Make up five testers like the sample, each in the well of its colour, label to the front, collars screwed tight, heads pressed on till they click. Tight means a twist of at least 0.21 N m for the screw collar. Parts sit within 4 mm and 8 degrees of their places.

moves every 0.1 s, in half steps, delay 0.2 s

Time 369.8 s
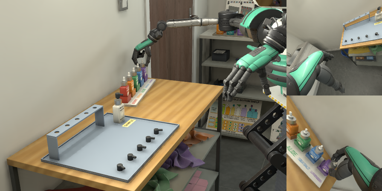C520 R491631733500600500400500500026t515526624i524567626m506567625r490540566l478539559e599577725 L568590496500600501598499518096t515512623i521394624m504394625r487393622l472396602e651597476

Rt501516495i499493497m500494497r500500498l501500498
R500502500500502498500t502528490i498487495m499488494r500500497
R500500500500520500500t503532488i498485495m499486494l501501497
R502498500500540500500i497484495m499485494r500500497
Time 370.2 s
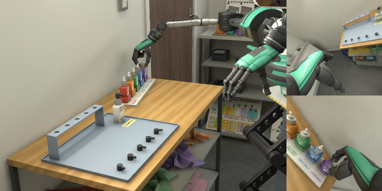C520 R491632733500600500400500500022t516527624i524565625m507565625r490540565l479539559e599577725 L568590496500600501598499518096t515512623i521394624m504394625r487393622l472396602e651597476

R502498500500548500500r500500497l501500497
R500500498500550500500l500500498
R500500498500546500500r500500497l500500498
R500500500500538500500l500500498
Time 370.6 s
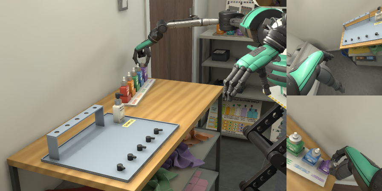C520 R491631733500600500404500527021t515528624i523564625m506565625r490540561l479540555e600577725 L568590496500600501598499518096t515512623i521394624m504394625r487393622l472396602e651597476

R500500500500534500500
R502500500500534500500r500501497l500501498
R502500500500534500500
R502500500500534498500
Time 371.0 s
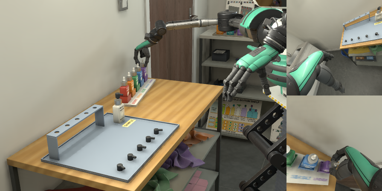C520 R491632733500600500415500553021t514529624i523564625m506565625r490540559l479540553e598578724 L568590496500600501598499518096t515512623i521394624m504394625r487393622l472396602e651597476

R500500500500534498500
R502500500500536500500t508530488m500484493r500501499l500501499
R502500500500534500500
R502500500500534498500e476500489
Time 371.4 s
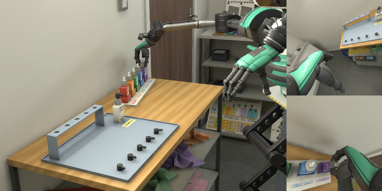C520 R491632733500600500431500573020t511529624i523563625m506566625r490541557l478541552e595579723 L568590496500600501598499518096t515512623i521394624m504394625r487393622l472396602e651597476

R502500498500534498500t511530488r499502499
R502500500500534500500
R502500500500522500500
R502500500500510498500t514530488m498482492
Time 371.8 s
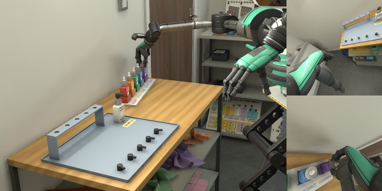C520 R491632732500600500451500587020t509529623i524562625m507566625r490543556l478542551e590579721 L568590496500600501598499518096t515512623i521394624m504394625r487393622l472396602e651597476

hold
Rt516530488
Rt513524492i498489496m499485494
R504498501t505510498i499496499m500494498
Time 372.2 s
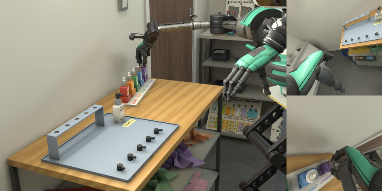C520 R491632732500600500457500590019t509529623i524562625m507566625r490543556l478542551e588580720 L568590496500600501598499518096t515512623i521394624m504394625r487393622l472396602e651597476

Rt499500500i500501500m500501500
R502498500t499499500m500501500
R502498500t500499500i499502500m500502500
Rt501498500i499502500m500502500
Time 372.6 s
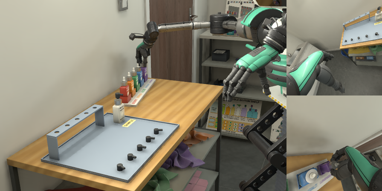C520 R491631733500600500458500591022t508528624i525563625m507568626r490543556l478542551e588580720 L568590496500600501598499518096t515512623i521394624m504394625r487393622l472396602e651597476

R500496500t501495500i500506500m500505500r500499501l500500501
R500486500t504489500i500513500m500509500r500498504l500498504
R500472500t505492501i500512500m499507500r500499503l500499503
R500464500i500507500m499503500r500498506l501498505
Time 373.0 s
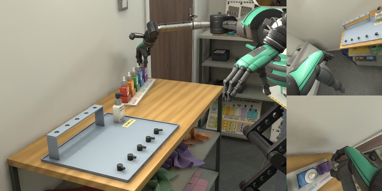C520 R492631733500600500458500591030t509524624i524568625m507572626r490543556l478542551e588580720 L568590496500600501598499518096t515512623i521394624m504394625r487393622l472396602e651597476

R500464500t503499500i500501500r500500504l501500503
R500476498r500500504l500500503
Rt501500500r500500502l500500502
R500500500r500500502
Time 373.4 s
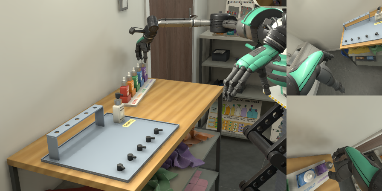C520 R491624733500600500458500591044t514517624i524577625m506577626r490541562l478540557e588579720 L568590496500600501598499518096t515512623i521394624m504394625r487393622l472396602e651597476

Rr500500502l501500501
R500498500t500502500i500498500m500497500r500499502l501499502
R501484494500496500500t500505500i500495500m500494500
R501466486500490500500
R503458462500484500500t500505500i500495500m500496500
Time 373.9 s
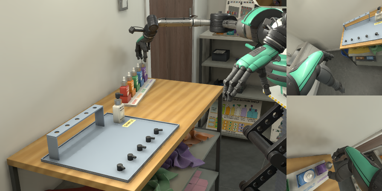C520 R492623732500600500458500591042t515518624i524575625m506575626r490541565l479539559e588579720 L568590496500600501598499518096t515512623i521394624m504394625r487393622l472396602e651597476

R506458436500476500500t501502500i500499500m500498499
R508478412500470500500t501508498i499496499m500495498r500500499l500501498
R509500398500466500500t500501500i499500500m500499500r501500500l500501500
R511516396498464500500t500505499i500497500m500497500r500500499l500500499
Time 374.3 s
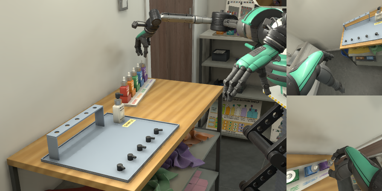C520 R492615722500600500445500584032t515523624i524571625m506570625r490540566l479539560e589578721 L568590496500600501598499518096t515512623i521394624m504394625r487393622l472396602e651597476

R510518400498462500500t500498501i500501501m500502501r500500501l500500501
R510516404498462500500
R507514406498462500500i500501500
R509514410500462500500
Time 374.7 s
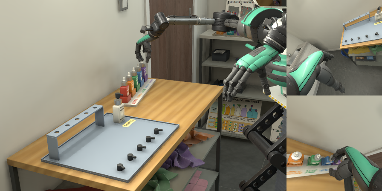C520 R495618701500600500425500566027t515526624i523569625m506568625r490540566l478539559e591578722 L568590496500600501598499518096t515512623i521394624m504394625r487393622l472396602e651597476

R508514412500462500500e491498496
R507514416498462500500
R507514418498462500500
R509514418498462500500
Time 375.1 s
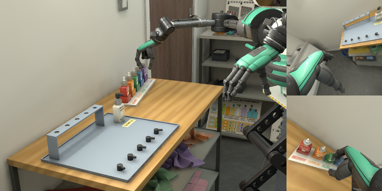C520 R496621682500600501410500543029t515525624i523570625m506569625r490540566l478539560e589578721 L568590496500600501598499518096t515512623i521394624m504394625r487393622l472396602e651597476

R509512418500464500500
R507512420500464500500
R507514420498462500500
R509514420498462500500
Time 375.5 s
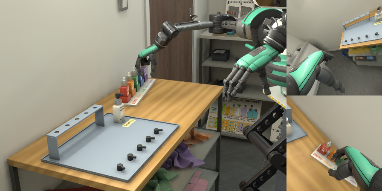C520 R498624664500600501401500516029t515525624i523570625m506569625r490540566l478539560e586580719 L568590496500600501598500518096t515512623i521394624m504394625r487393622l472396602e651597476

R509512420500462500500
R507512420500462500500e471504480
R507512420498462500500
R507512418498464500500
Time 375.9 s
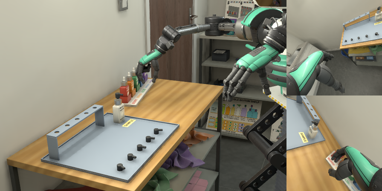C520 R500627647500600501401500488029t515525624i523570625m506569625r490540566l478539560e581582716 L568590496500600501598499518096t515512623i521394624m504394625r487393622l472396602e651597476

R509514416500464500500
R508514414500462500500
R508514414498462500500
R508514412498462500500
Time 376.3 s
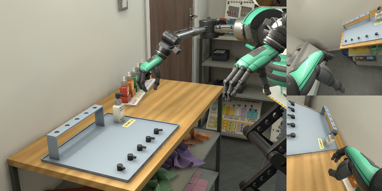C520 R502630629500600501408501461029t515525624i523570625m506569625r490540566l478539560e574584710 L568590496500600501598499518096t515512623i521394624m504394625r487393622l472396602e651597476

R509514410500464502500e460508454
R510516404500464502500e459508448
R508516400498462500500e458512439
R509516396498464500500e460514432
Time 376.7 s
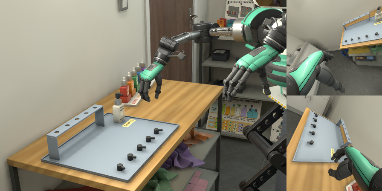C520 R503633610500600501422501438029t515525624i523570625m506569625r490540566l478539560e565587701 L568590496500600501598499518096t515512623i521394624m504394625r487393622l472396602e651597476

R510518394500466502500e461514426
R511526398500470502500
R511534410498474500500
R507538438498484500500
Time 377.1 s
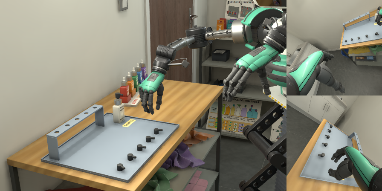C520 R505637588500600501441501419029t515525624i523570625m506569625r490540566l478539560e556589686 L568590496500600501598499518096t515512623i521394624m504394625r487393622l472396602e651597476

R504538468
R502524488
R500508498
hold
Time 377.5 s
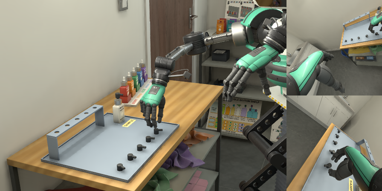C520 R507645576501600500449501414029t515525624i523570625m506569625r490540566l478539560e553594675 L568590496500600501598499518096t515512623i521394624m504394625r487393622l472396602e651597476

hold
R500512500500498500500
R500524500500496500500
R502528500
R502524500500498502500
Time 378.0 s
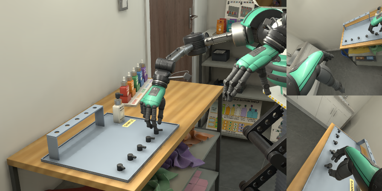C520 R507646576500600500450500414029t515525624i523570625m506569625r490540566l478539560e553595674 L568590496500600501598499518096t515512623i521394624m504394625r487393622l472396602e651597476

R502516500
R500506498500498500500
hold
hold
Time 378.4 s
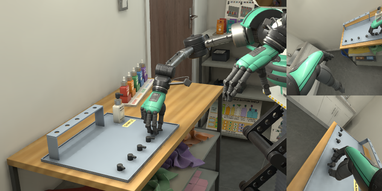C520 R507651576500600500451500413029t515525624i523570625m506569625r490540566l478539560e554597674 L568590496500600501598499518096t515512623i521394624m504394625r487393622l472396602e651597476

Rt500503500i500498500m500497500
Rt500505500i500496500m500495500
Rt500505500i500496500m500495500
Rt500505500i500495500m500495500
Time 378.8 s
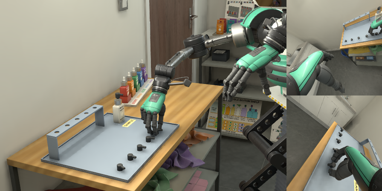C520 R507651575500600500452500412027t515526624i523569625m506568625r490540566l478539560e554597673 L568590496500600501598499518096t515512623i521394624m504394625r487393622l472396602e651597476

Rt500504500i500495500m500495500
Rt500504500i500495500m500495500
Rt499504500i500495500m500495500
Rt499500500i500495500m500500499
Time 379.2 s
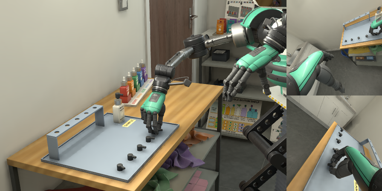C520 R507651575500600500452500412015t516532625i523563625m506562626r490540566l478539560e554597674 L568590496500600501598499518096t515512623i521394624m504394625r487393622l472396602e651597476

Ri500495500
Rt500502499i500498500m500498499
Rt501510497i500498499m500495499r500500499l501500499
R500498502t502516496i499496498m500493498r500500497l501500497
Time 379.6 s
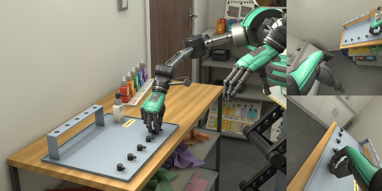C520 R507651575500600500452500412014t515531625i524558626m506561625r490540566l478539560e554597674 L568590496500600501598499518096t515512623i521394624m504394625r487393622l472396602e651597476

R499484504m500493498
R500466512i499495498m500492497r500500497
R497452536500502500500i499494498r500500497l501500498e504474533
R494450564500504500500m499491496l501501498e512470555
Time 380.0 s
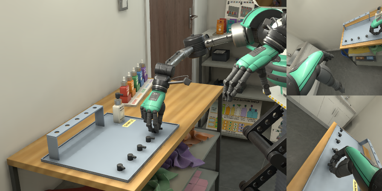C520 R507649576500600500452500412011t516534625i524559625m506561626r490540564l479539557e554597674 L568590496500600501598499518096t515512623i521394624m504394625r487393622l472396602e651597476

R492458588t500514495r500500497l501501498e524476570
R489470602500504500500t501516494i498493497m499490495r500500497l500500498e533484575
R490476606500504500500t501518494i498492497l500500498e539484576
R490476606500504500500t501517494r500501497l500500498
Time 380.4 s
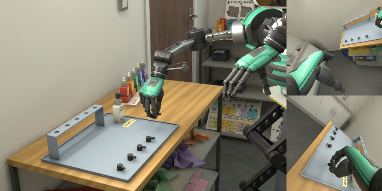C520 R505640591499600500450499413010t516534625i524558625m506560626r490540561l479540555e556591685 L568590496500600501598499518096t515512623i521394624m504394625r487393622l472396602e651597476

R490476606500504500500l500501498
R488476606498504500500
R490476608498504498500
R490476606500504498500i499493498r499501499l500501499
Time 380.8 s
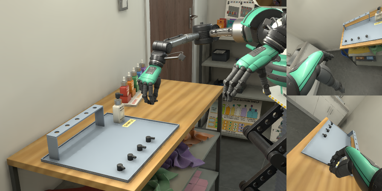C520 R503635613499600499447498415010t516534624i524558625m506560625r490541557l479541552e565588700 L568590496500600501598499518096t515512623i521394624m504394625r487393622l472396602e651597476

R490476606500506500500
R488476606500506500500
R490476606500506500500t500517494r500502499
R490476606
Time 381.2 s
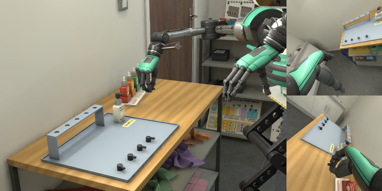C520 R501630636498600498444497417009t516534624i524558625m506560625r490541557l478542551e576585712 L568590496500600501598499518096t515512623i521394624m504394625r487393622l472396602e651597476

R490476606500504500500
R488476606500506500500
R488476606500506500500
R490476606500506500500
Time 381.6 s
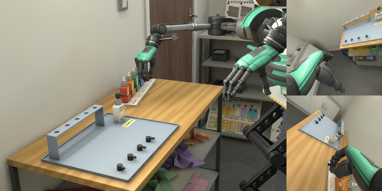C520 R499625659498600498441497419009t516534624i524558625m506560625r490543556l478542551e585582718 L568590496500600501598499518096t515512623i521394624m504394625r487393622l472396602e651597476

R490476606500506500500
R490476606500504500500
R490476606500504500500
R490476606500504500500e502486502
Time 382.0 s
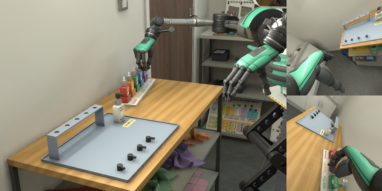C520 R496620681498600497438496422009t516534624i524558625m506560625r490543556l478542551e591580721 L568590496500600501598499518096t515512623i521394624m504394625r487393622l472396602e651597476

R490476606500506500500e496492497
R490474606e485498493
R491478604500504500500e474496489
R489478604
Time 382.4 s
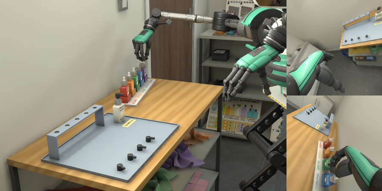C520 R494614704497600496435495424009t516534624i524558625m506560625r490543556l478542551e592578722 L568590496500600501598500518096t515512623i521394624m504394625r487393622l472396602e651597476

R490496598500504500500
R490516586
R493526562502502500500
R497530536
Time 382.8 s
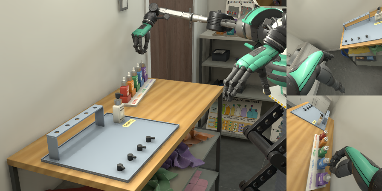C520 R492612725497600495433494426009t516534624i524558625m506560625r490543556l478542551e584577718 L568590496500600501598500518096t515512623i521394624m504394625r487393622l472396602e651597476

R499520518
hold
hold
hold
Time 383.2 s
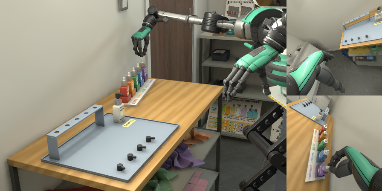C520 R491617732496600495433494426009t516534624i524558625m506560625r490543556l478542551e578578714 L568590496500600501598499518096t515512623i521394624m504394625r487393622l472396602e651597476

R498506500507500495500
R498514498512498490500
R498516498510498492500
R498514498
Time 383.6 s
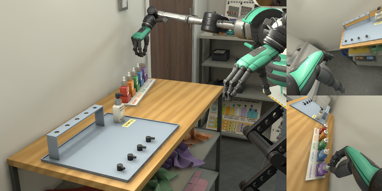C520 R491618733499600499433498426009t516534624i524558625m506560625r490543556l478542551e577578713 L568590496500600501598500518096t515512623i521394624m504394625r487393622l472396602e651597476

R500510500
R500506500
R500506500i498493497m500489495
R500506500
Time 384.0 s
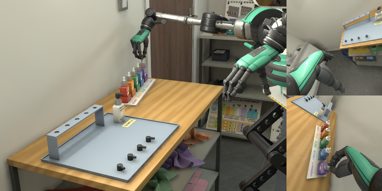C520 R491621732501600502434502425009t516534624i524558625m506560625r490543556l478542551e576578712 L568590496500600501598499518096t515512623i521394624m504394625r487393622l472396602e651597476

R500504500
R502506500
hold
hold
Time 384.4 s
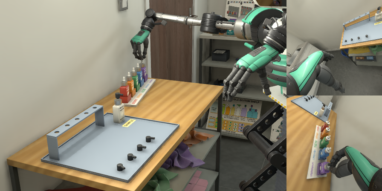C520 R491622732501600502434502425009t515534624i524557625m506560625r490543556l478542551e576578712 L568590496500600501598499518096t515512623i521394624m504394625r487393622l472396602e651597476

R500504502
hold
hold
R502508502
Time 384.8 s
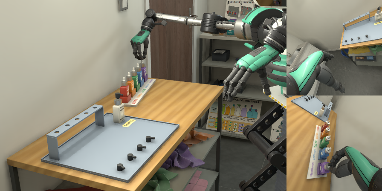C520 R491622732501600502434502425009t515534624i524557625m506560625r490543556l478542551e576579713 L568590496500600501598499518096t515512623i521394624m504394625r487393622l472396602e651597476

R502512502
R501516504
R501520504
R501522504
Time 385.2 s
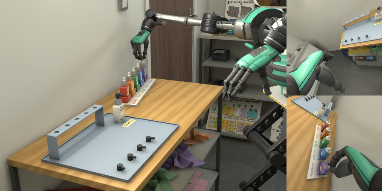C520 R491622732501600502434502425009t515534624i524557625m506560625r490543556l478542551e576579713 L568590496500600501598500518096t515512623i521394624m504394625r487393622l472396602e651597476

R501524504
hold
hold
hold
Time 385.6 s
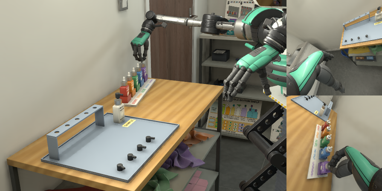C520 R491624732501600502434502425009t515534624i524557625m506559625r490543556l478542551e576580713 L568590496500600501598500518096t515512623i521394624m504394625r487393622l472396602e651597476

R500512502
R500514502
hold
hold
R501508504494498501500
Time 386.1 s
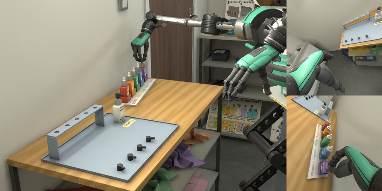C520 R491625732501600502434502425009t515534624i523557624m506559625r490543556l478542551e576580713 L568590496500600501598500518096t515512623i521394624m504394625r487393622l472396602e651597476

R501504504489496502500
R499502506487496502500
R499498504489496502500
R500498498494498501500
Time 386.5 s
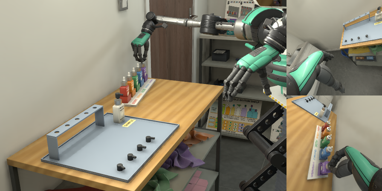C520 R491625732500600498435498424009t515534624i524557625m506559625r490543556l478542551e575580711 L568590496500600501598500518096t515512623i521394624m504394625r487393622l472396602e651597476

Rt501514496i499495499m500490496e484492485
Rt501511497i499496499m500492496
hold
R502500500500500500500
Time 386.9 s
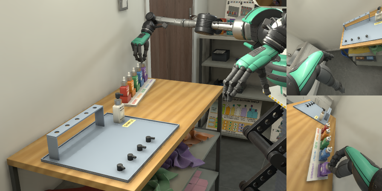C520 R491625733499600493436494424009t515534624i524558625m506559625r490543556l478542551e569578706 L568590496500600501598499518096t515512623i521394624m504394625r487393622l472396602e651597476

Rm499492497
hold
R500500500t500509498i499497499m500494498
R500502500t500503499i500499500m500498499
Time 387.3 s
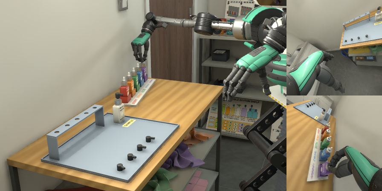C520 R491625732499600492436493423010t515533624i524557625m506559625r490543556l478542551e568578705 L568590496500600501598499518096t515512623i521394624m504394625r487393622l472396602e651597477

R500504500t500499500i500501500m501501500
Rt500499500i500501500m500501500
R500500500t500498500i500502500m500502500
R500490502t500498500i500503500m500503500
R500478502t500494500i500507500m500506500r500499501l500499501
R500470500t500492500i500511500m500510500r500499502l500500503
R502470498i500508500m500507500r500498506l500499503
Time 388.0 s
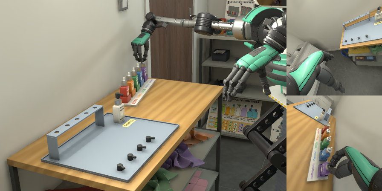C520 R491624733499600492436493424015t515530625i524560625m507562625r490543556l478542551e568577705 L568590496500600501598499518096t515512623i521394624m504394625r487393622l472396602e651597477

R500480498i500505500r500499504l501498506e493490495
R500492500r500499507
Rr500499505l500500503
Rr500499503l500500502
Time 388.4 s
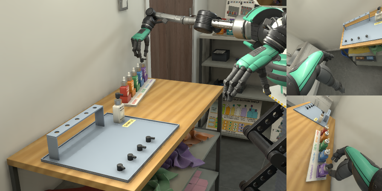C520 R491619733499600492436493424032t515523625i524570625m507570625r490541561l478540555e568575705 L568590496500600501598500518096t515512623i521394624m504394625r487393622l472396602e651597477

R500496498t500502499m500501500r500500502l500500502
R501482494i500499500m500499500e520508524
R500468488t500501500e540508538
R502462470
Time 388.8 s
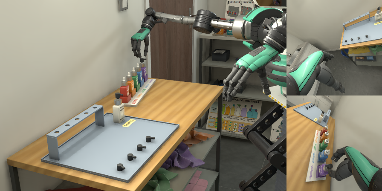C520 R491618732499600492436493423032t515523625i524570625m507570625r490540565l478539559e567574704 L568590496500600501598499518096t515512623i521394624m504394625r487393622l472396602e651597476

R503464450
R505472430
R505494409500500500500
R503510395
